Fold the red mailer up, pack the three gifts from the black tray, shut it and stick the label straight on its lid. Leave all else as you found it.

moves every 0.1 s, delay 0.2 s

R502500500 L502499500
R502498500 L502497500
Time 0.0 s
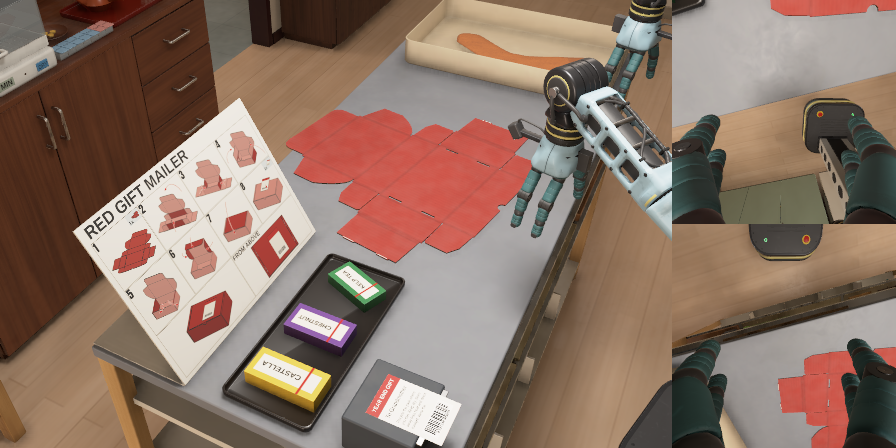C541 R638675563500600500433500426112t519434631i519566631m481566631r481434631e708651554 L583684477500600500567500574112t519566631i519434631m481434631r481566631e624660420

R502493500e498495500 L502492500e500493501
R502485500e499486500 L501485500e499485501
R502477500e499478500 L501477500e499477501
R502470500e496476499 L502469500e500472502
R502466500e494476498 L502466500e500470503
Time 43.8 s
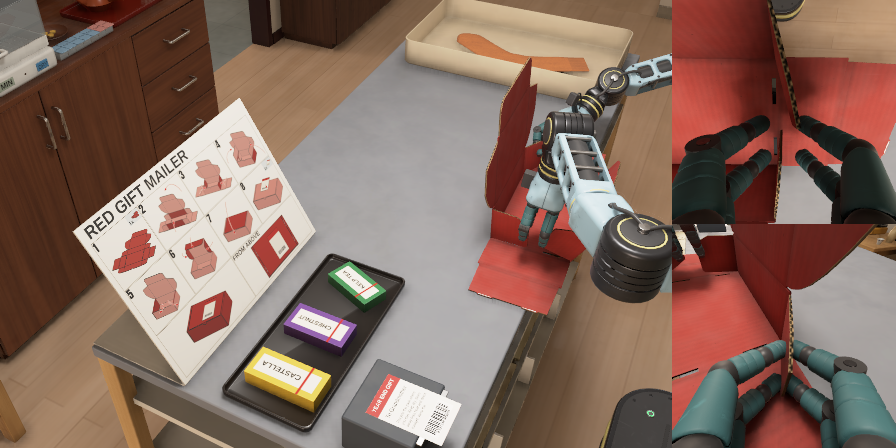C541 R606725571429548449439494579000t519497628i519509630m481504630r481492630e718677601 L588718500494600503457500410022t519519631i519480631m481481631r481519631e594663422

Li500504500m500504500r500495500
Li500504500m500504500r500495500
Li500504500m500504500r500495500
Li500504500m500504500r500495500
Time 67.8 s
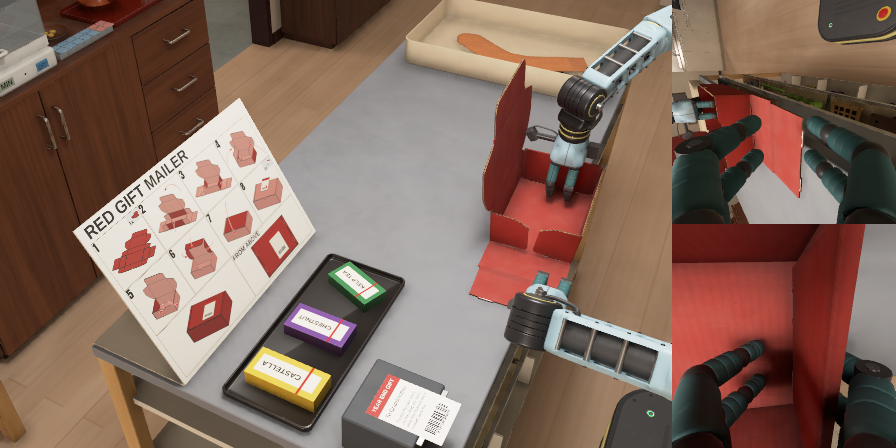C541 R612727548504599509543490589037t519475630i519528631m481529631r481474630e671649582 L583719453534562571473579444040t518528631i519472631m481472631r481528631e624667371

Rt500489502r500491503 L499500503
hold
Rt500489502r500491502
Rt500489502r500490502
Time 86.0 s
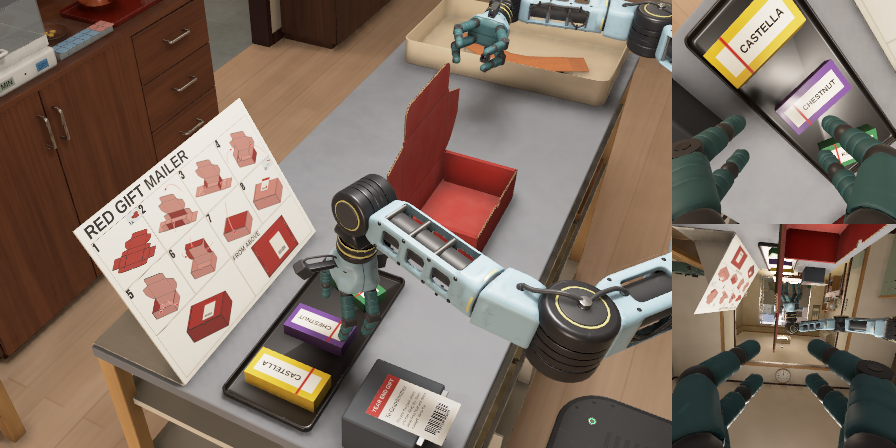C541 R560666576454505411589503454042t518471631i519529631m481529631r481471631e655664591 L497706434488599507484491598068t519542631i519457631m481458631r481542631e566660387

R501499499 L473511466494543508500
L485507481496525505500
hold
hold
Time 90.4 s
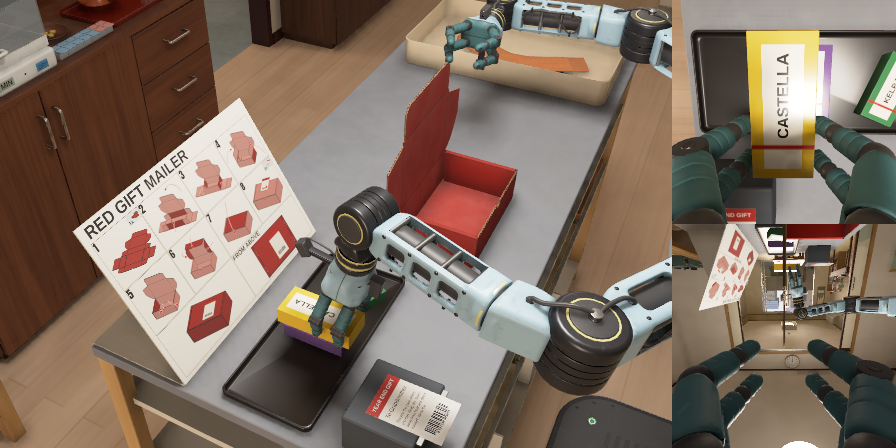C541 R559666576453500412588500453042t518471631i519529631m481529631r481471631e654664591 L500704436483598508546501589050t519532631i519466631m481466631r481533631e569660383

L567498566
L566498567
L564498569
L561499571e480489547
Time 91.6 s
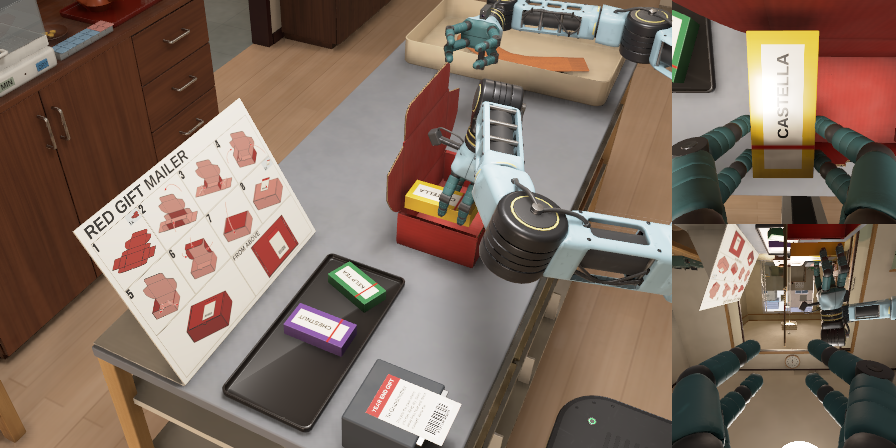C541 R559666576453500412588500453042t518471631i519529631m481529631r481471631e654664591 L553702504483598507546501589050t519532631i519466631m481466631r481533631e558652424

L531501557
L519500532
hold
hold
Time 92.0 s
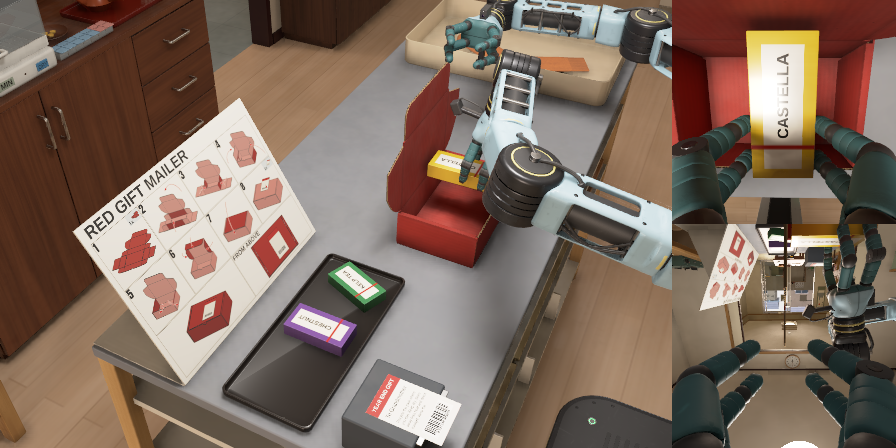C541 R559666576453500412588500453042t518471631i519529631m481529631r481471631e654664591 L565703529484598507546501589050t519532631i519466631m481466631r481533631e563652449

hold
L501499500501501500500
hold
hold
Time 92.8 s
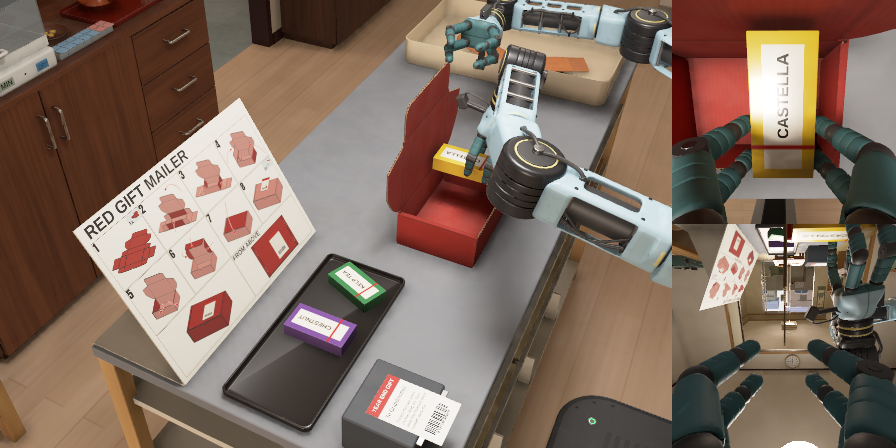C541 R559666576453500412588500453042t518471631i519529631m481529631r481471631e654664591 L567704533484598509547500588050t519532631i519466631m481466631r481533631e564652452

L501541498
L501539498
L501532498
L501522498
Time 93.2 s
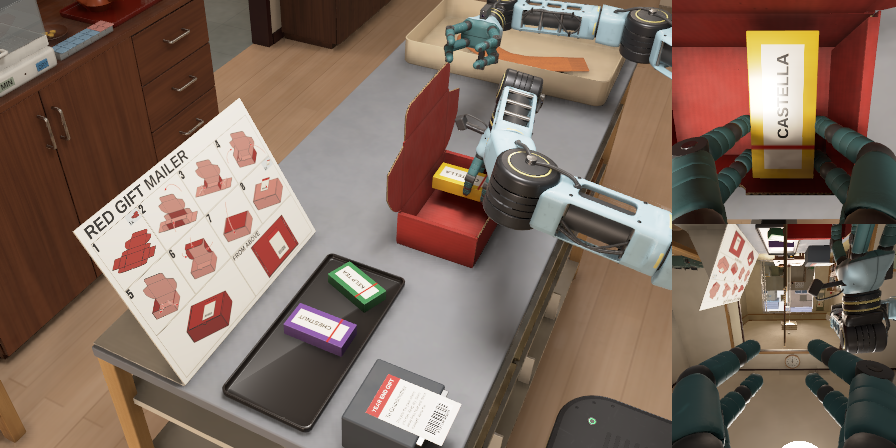C541 R559666576453500412588500453042t518471631i519529631m481529631r481471631e654664591 L567716532484598509547500588050t519532631i519466631m481466631r481533631e563658452

L501512499
hold
hold
hold
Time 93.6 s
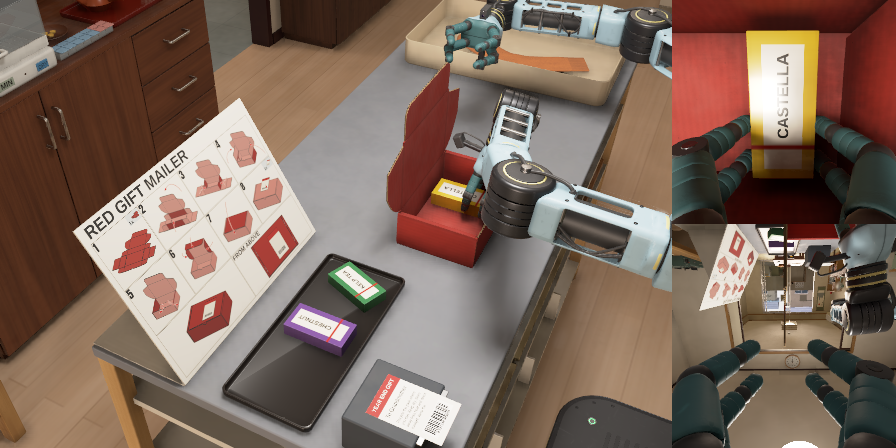C541 R559666576453500412588500453042t518471631i519529631m481529631r481471631e654664591 L567725532484598509547500588050t519532631i519466631m481466631r481533631e563662452

hold
hold
hold
L500499498
L500498497
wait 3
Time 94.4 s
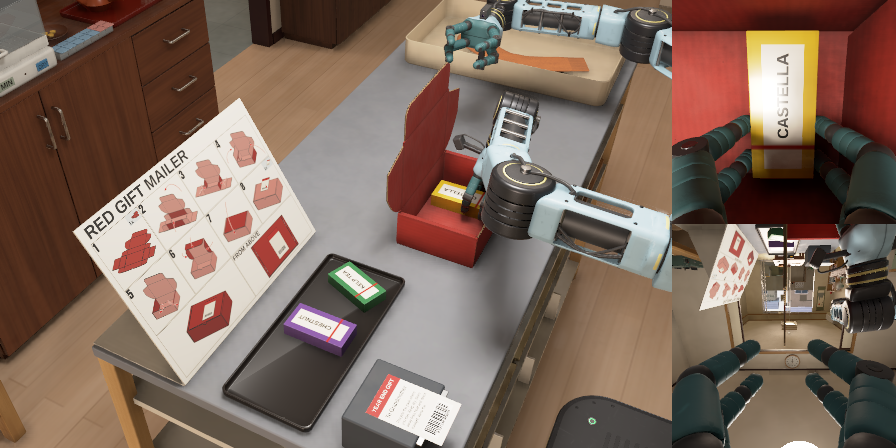C541 R559666576453500412588500453042t518471631i519529631m481529631r481471631e654664591 L567725532484598509547500588050t519532631i519466631m481466631r481533631e563662452

hold
L500500499t500493499i500512498m500513498r500488498
Lt500499500i500499500m500499500r500499500
Lt500502500i500498500m500498500r500502500
Lt500504500i500496500m500496500r500504500
L501499498t500509500i500493500m500493500r500509500
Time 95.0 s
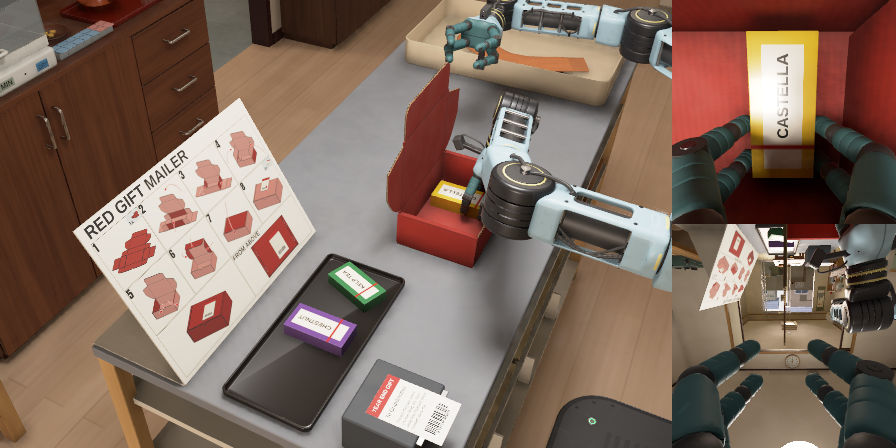C541 R559666576453500412588500453042t518471631i519529631m481529631r481471631e654664591 L567725532484598509547500588053t519533631i519464631m481464631r481533631e563662452

Lt500509500i500493500m500493500
Lt500505500i500496500m500496500
Li500499500r500502500
hold
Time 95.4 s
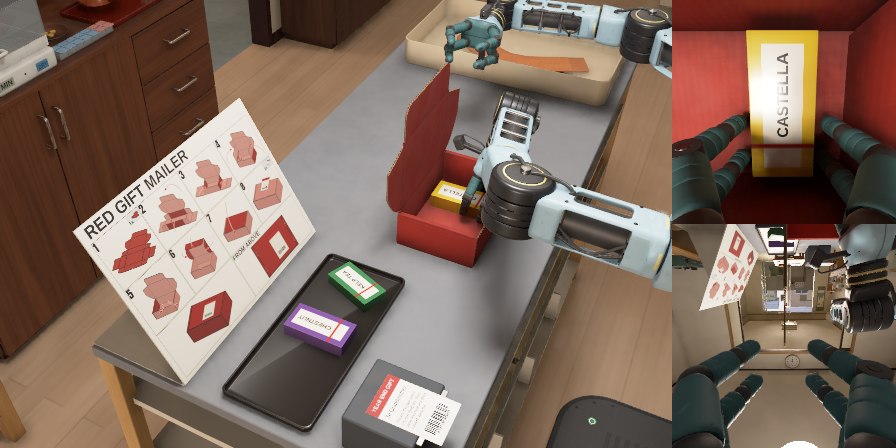C541 R559666576453500412588500453042t518471631i519529631m481529631r481471631e654664591 L567725532484598509547500588068t519542631i519458631m481458631r481541631e563662452

hold
L500492499
L500480499
L501469499
L501462498
L502459498
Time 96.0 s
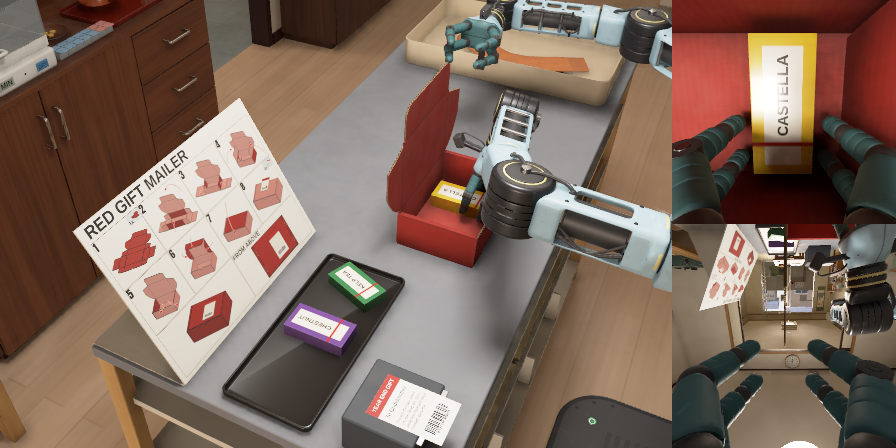C541 R559666576453500412588500453042t518471631i519529631m481529631r481471631e654664591 L567723532484598509547500588068t519542631i519457631m481458631r481542631e563661452

L502459498
L495465485
L483476461499499499500
L471486438e482493441
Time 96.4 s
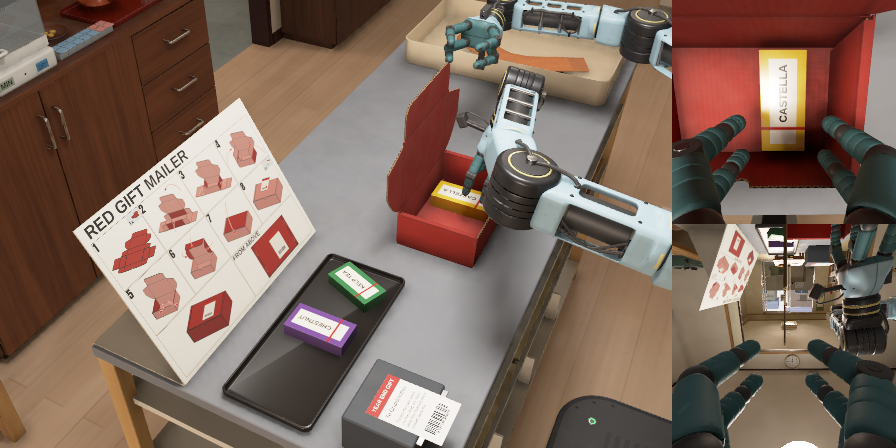C541 R559666576453500412588500453042t518471631i519529631m481529631r481471631e654664591 L568711532484598509547500588068t519542631i519457631m481458631r481542631e563656451

L464492423499500498500
L461495418498500498500
L460497418498500497500
L455498422
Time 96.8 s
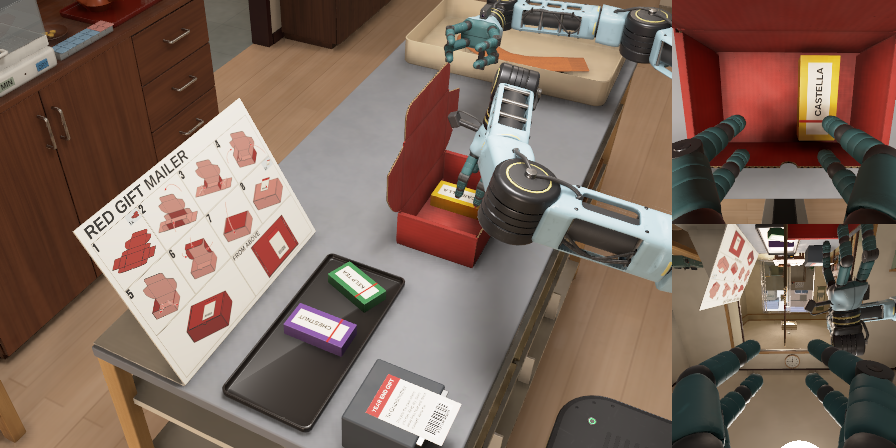C541 R559666576453500412588500453042t518471631i519529631m481529631r481471631e654664591 L560705517484598509547499588068t519542631i519457631m481458631r481542631e559653435

L447499428498500498500
L440501433497500498500
L434502437497500498500
L431502440498499498500
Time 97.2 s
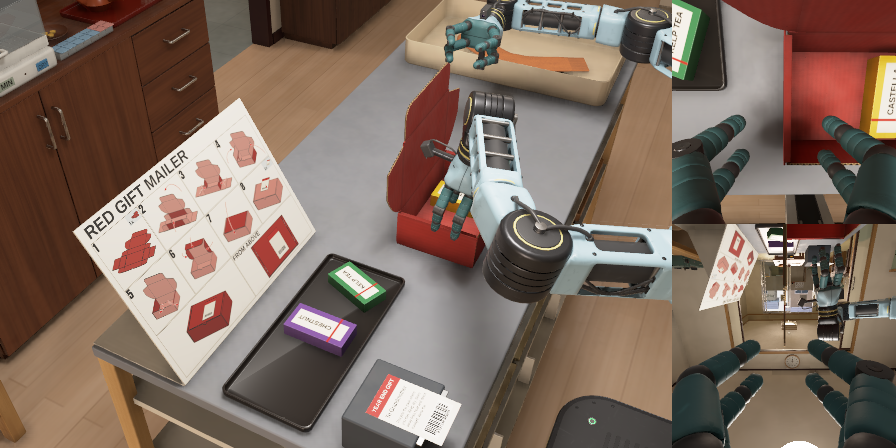C541 R559666576453500412588500453042t518471631i519529631m481529631r481471631e654664591 L546704492487599508547499588068t519542631i519457631m481458631r481542631e558655411

L429502441498499498500e507503478
L429503442498499498500
L429504442
L429509442498500499500
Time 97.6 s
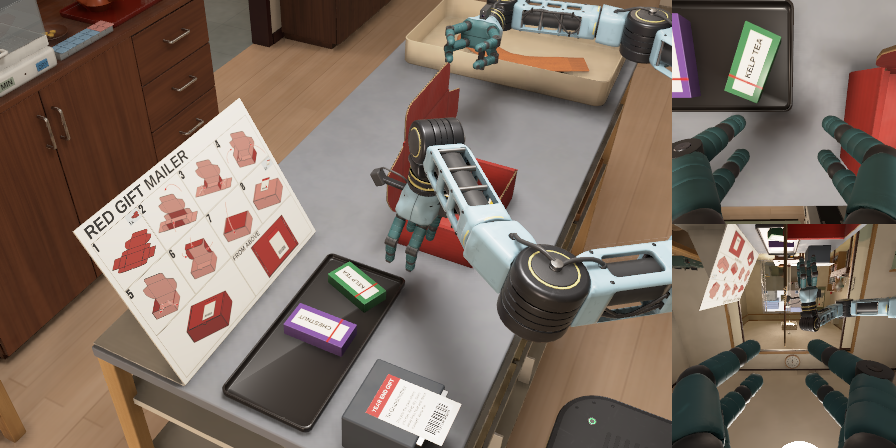C541 R559666576453500412588500453042t518471631i519529631m481529631r481471631e654664591 L525704473490599506546499589068t519542631i519457631m481458631r481542631e561657399

L430516443498500499500
L443518452
L464514469
L483507484
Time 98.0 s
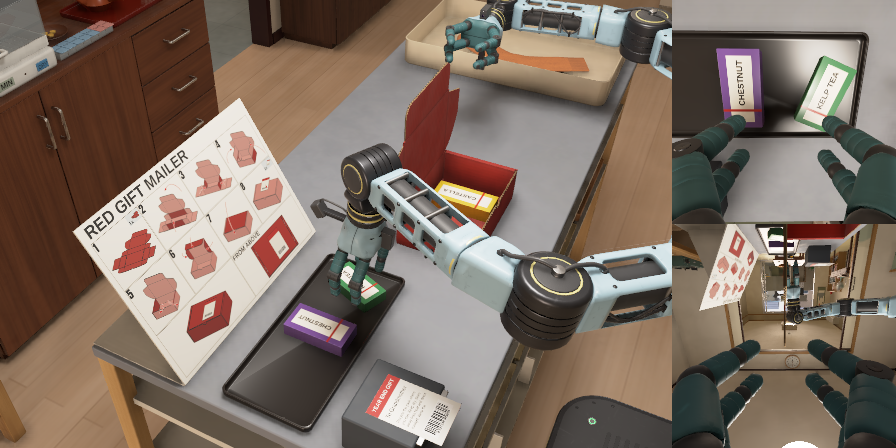C541 R559666576453500412588500453042t518471631i519529631m481529631r481471631e654664591 L500707453493600505546499589068t519542631i519457631m481458631r481542631e561659400

hold
hold
hold
hold
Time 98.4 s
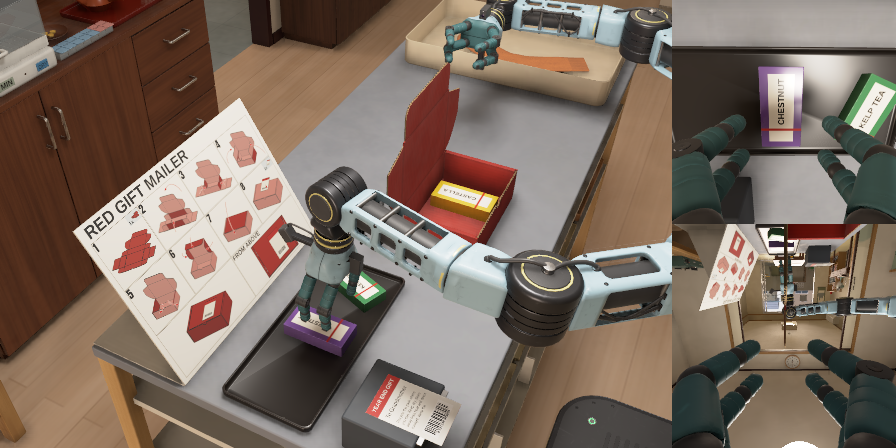C541 R559666576453500412588500453042t518471631i519529631m481529631r481471631e654664591 L493710447493600504546499589068t519542631i519457631m481458631r481542631e560660401

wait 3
L502500501
hold
hold
L501499500
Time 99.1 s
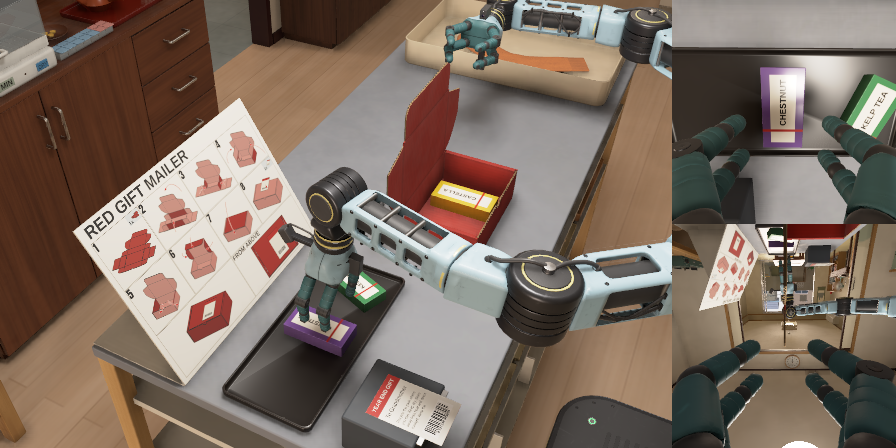C541 R559666576453500412588500453042t518471631i519529631m481529631r481471631e654664591 L493710447492600504546500589068t519542631i519457631m481458631r481542631e560660401

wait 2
L501515498
L501529498
L502538498
L502536498
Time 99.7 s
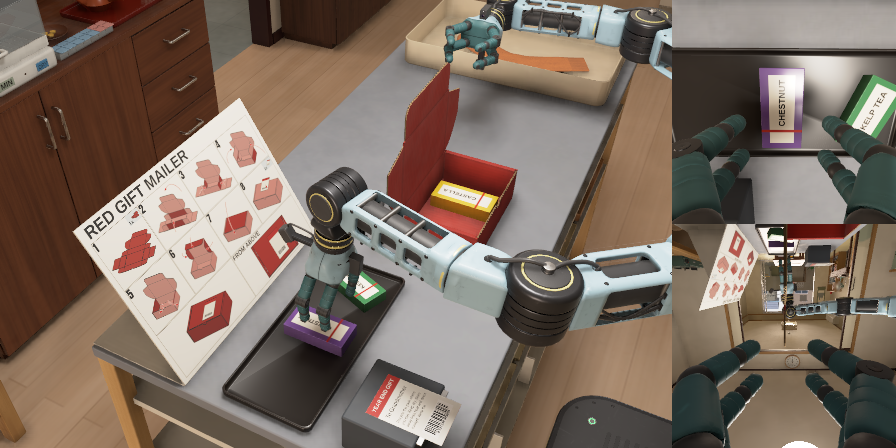C541 R559666576453500412588500453042t518471631i519529631m481529631r481471631e654664591 L493712448492600504546500589068t519542631i519457631m481458631r481542631e560662401

L502529499
L501520499
L501512500
hold
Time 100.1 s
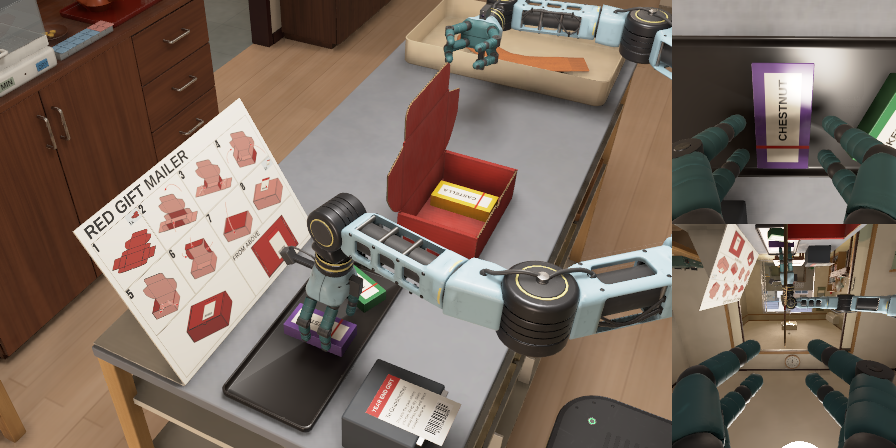C541 R559666576453500412588500453042t518471631i519529631m481529631r481471631e654664591 L493723447493600504546500589068t519542631i519457631m481458631r481542631e560665400

hold
hold
hold
Lt500494501i500504500m500505500r500495500
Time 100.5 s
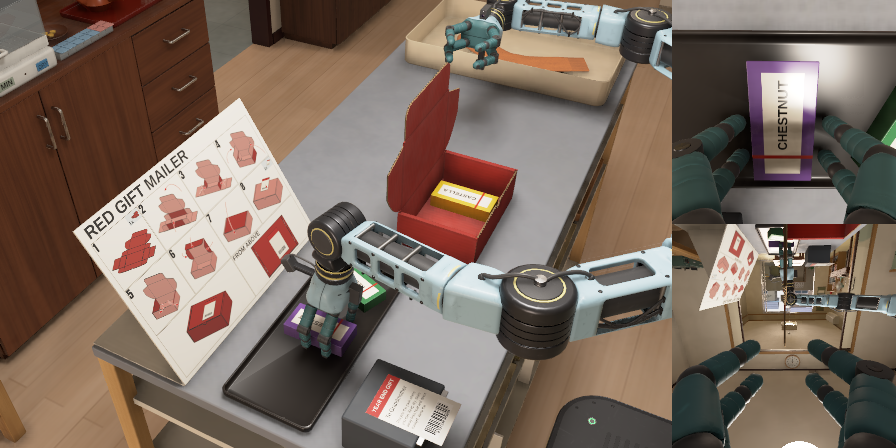C541 R559666576453500412588500453042t518471631i519529631m481529631r481471631e654664591 L493726447492600504546500589068t519542631i519457631m481458631r481542631e560666400

hold
Lt500495500i500504500
Lt500495500i500504500m500505500r500495500
Lt500495500i500505500m500505500r500495500
Lt500495500i500505500m500505500r500495500
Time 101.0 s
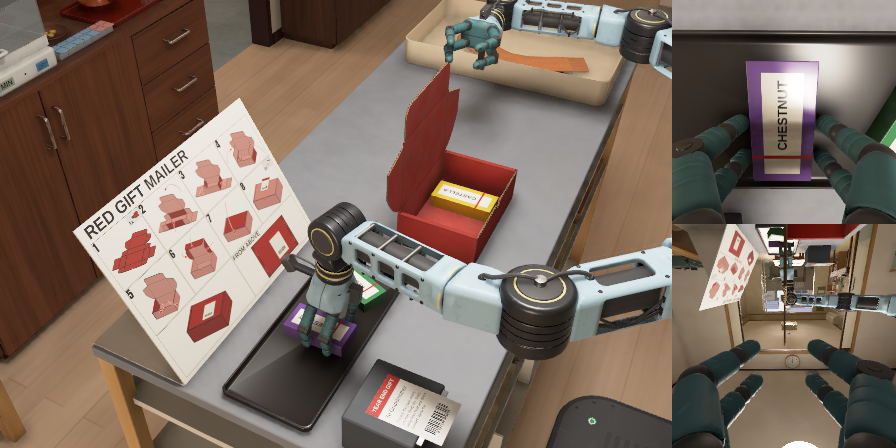C541 R559666576453500412588500453042t518471631i519529631m481529631r481471631e654664591 L493726447492600504546500589059t519536631i519461631m481462631r481538631e560666400

Lt500499500i500505500m500500499r500495500
Li500501500m500501500r500499500
Lt500493499i500509499m500510499r500491499
Lt500487497i500518496m500520496r500482496
Lt500483496i500525494m500526494r500476494
hold
Lr500477494
